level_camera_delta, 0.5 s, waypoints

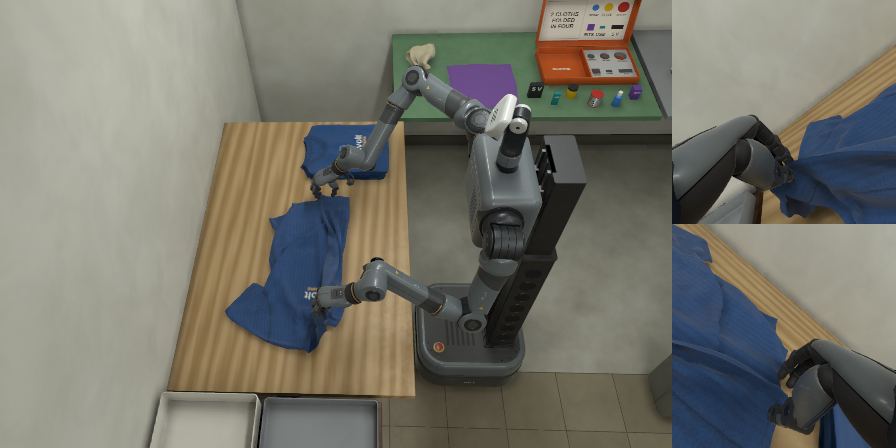R -121 1701 1354, 0 100 -1, -100 0 1, 36, tips 17 19 123, 26 74 125, 6 70 124, -15 72 121. L -117 1579 811, -32 95 1, 95 32 -1, 0, tips 16 -38 125, 24 -54 125, 6 -52 127, -13 -48 121. Base. Camera 1758, -4 81 58, 100 5 0

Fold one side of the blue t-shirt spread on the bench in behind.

R502494504500500500501t500501500i500500501m500504500r500502499 L500500500t505468485i499519491m500513493r500500500 B500500500
